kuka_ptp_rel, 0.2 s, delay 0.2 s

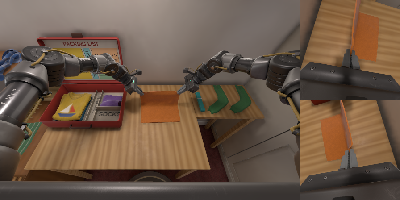R joints 88 30 -115 68 -39 32 -130, 632 -188 124, 0 56 -83, 100 0 0, 3. L joints 88 15 -119 67 -31 28 -116, 632 56 113, 0 -56 -83, -100 0 0, 3. Torso joints 749. Base. Head 0 52. Camera 126 0 688, 62 0 -79, 0 -100 0

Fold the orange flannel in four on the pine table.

R: PTP_REL {A1 0.11, A2 2.23, A3 0.63, A4 5.18, A5 1.48, A6 -5.10, A7 -0.30}
R: GRIP(4.2)
L: PTP_REL {A1 0.28, A2 2.13, A3 0.49, A4 5.62, A5 1.22, A6 -6.34, A7 0.23}
L: GRIP(2.1)
